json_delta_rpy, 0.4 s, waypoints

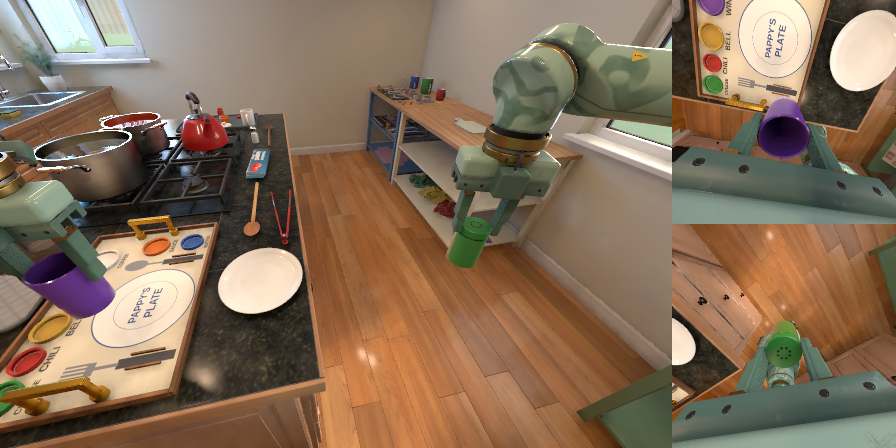R 408 -292 248, -1 -1 -100, -35 -94 1, 45. L 409 297 248, -1 0 -100, 1 -100 0, 59. Base. Head -10 39. Camera 140 -14 503, 76 -13 -63, -17 -98 0

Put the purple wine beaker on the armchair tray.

{"right": {"position": {"x": -0.2, "y": -0.7, "z": 1.2}, "grip": 0.32}, "left": {"position": {"x": -0.2, "y": -0.4, "z": 0.0}, "rotation": {"roll": 0.1, "pitch": 0.0, "yaw": 0.6}, "grip": 0.49}, "base": {"forward": -0.5, "left": 8.0, "turn_left": -0.2}}
